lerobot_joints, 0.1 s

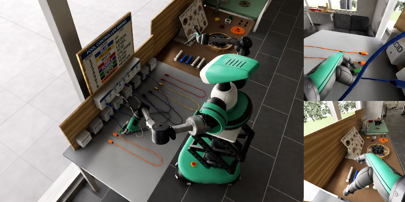R joints 149 86 -111 133 -128 103 -42, 494 -399 264, 70 1 -71, 0 -100 0, 96, tips 15 -12 123, 21 106 124, 4 106 125, -13 107 122, -28 104 102. L joints 121 55 -130 104 -128 95 5, 561 420 19, 57 30 -77, 47 -88 0, 13, tips 16 -27 125, 15 -66 126, 6 -44 74, -10 -40 66, -21 -39 59. Torso joints 159. Base. Camera -14 975 1353, 32 -52 -79, -85 -53 0
{"right_j1.pos": 149.2, "right_j2.pos": 86.4, "right_j3.pos": -110.9, "right_j4.pos": 132.5, "right_j5.pos": -128.2, "right_j6.pos": 102.9, "right_j7.pos": -41.7, "right_grip.pos": 100, "right_thumb_x.pos": 15.0, "right_thumb_y.pos": -12.1, "right_thumb_z.pos": 123.0, "right_index_x.pos": 21.1, "right_index_y.pos": 105.7, "right_index_z.pos": 124.2, "right_middle_x.pos": 4.0, "right_middle_y.pos": 106.4, "right_middle_z.pos": 125.3, "right_ring_x.pos": -12.5, "right_ring_y.pos": 106.8, "right_ring_z.pos": 121.6, "right_little_x.pos": -28.2, "right_little_y.pos": 104.4, "right_little_z.pos": 102.2, "left_j1.pos": 121.5, "left_j2.pos": 55.5, "left_j3.pos": -130.2, "left_j4.pos": 104.4, "left_j5.pos": -128.2, "left_j6.pos": 95.4, "left_j7.pos": 4.6, "left_grip.pos": 14, "left_thumb_x.pos": 15.6, "left_thumb_y.pos": -26.6, "left_thumb_z.pos": 124.8, "left_index_x.pos": 15.2, "left_index_y.pos": -65.9, "left_index_z.pos": 125.6, "left_middle_x.pos": 6.1, "left_middle_y.pos": -43.9, "left_middle_z.pos": 74.4, "left_ring_x.pos": -9.9, "left_ring_y.pos": -40.1, "left_ring_z.pos": 65.9, "left_little_x.pos": -21.3, "left_little_y.pos": -38.9, "left_little_z.pos": 59.4, "t1.pos": 159.3, "forward.pos": 0.0, "left.pos": 0.0, "turn_left.pos": 0.0}

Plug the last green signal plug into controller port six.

{"right_j1.pos": 149.1, "right_j2.pos": 86.3, "right_j3.pos": -111.0, "right_j4.pos": 132.5, "right_j5.pos": -128.2, "right_j6.pos": 102.9, "right_j7.pos": -41.6, "right_grip.pos": 100, "right_thumb_x.pos": 14.9, "right_thumb_y.pos": -12.0, "right_thumb_z.pos": 123.1, "right_index_x.pos": 21.1, "right_index_y.pos": 105.6, "right_index_z.pos": 124.3, "right_middle_x.pos": 3.9, "right_middle_y.pos": 106.3, "right_middle_z.pos": 125.3, "right_ring_x.pos": -12.6, "right_ring_y.pos": 106.7, "right_ring_z.pos": 121.6, "right_little_x.pos": -28.2, "right_little_y.pos": 104.3, "right_little_z.pos": 102.2, "left_j1.pos": 120.5, "left_j2.pos": 55.0, "left_j3.pos": -130.3, "left_j4.pos": 103.6, "left_j5.pos": -128.5, "left_j6.pos": 94.7, "left_j7.pos": 5.2, "left_grip.pos": 13, "left_thumb_x.pos": 15.5, "left_thumb_y.pos": -27.1, "left_thumb_z.pos": 124.9, "left_index_x.pos": 15.0, "left_index_y.pos": -65.8, "left_index_z.pos": 125.6, "left_middle_x.pos": 6.0, "left_middle_y.pos": -43.9, "left_middle_z.pos": 74.4, "left_ring_x.pos": -10.0, "left_ring_y.pos": -40.1, "left_ring_z.pos": 65.9, "left_little_x.pos": -20.8, "left_little_y.pos": -39.1, "left_little_z.pos": 58.9, "t1.pos": 159.2, "forward.pos": 0.1, "left.pos": 0.0, "turn_left.pos": 0.0}
